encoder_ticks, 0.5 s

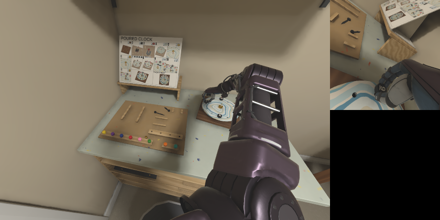R joints -59 120 -19 49 42 52 79, 439 -594 73, 7 2 -100, 97 23 7, 17, tips 13 24 105, 20 53 105, 5 53 105, -9 36 47, -18 35 43. Torso joints 606. Base. Head -34 44. Camera 119 -50 531, 60 -40 -69, -56 -83 0
1374,3416,1828,2610,2524,2643,2948,17,13,24,105,20,53,105,5,53,105,-9,36,47,-18,35,43,606,0,0,2048,1663,2544

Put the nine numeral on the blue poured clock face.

1366,3411,1836,2607,2528,2634,2948,2,15,49,95,18,40,101,5,41,100,-9,36,46,-18,35,43,606,0,0,2048,1663,2544
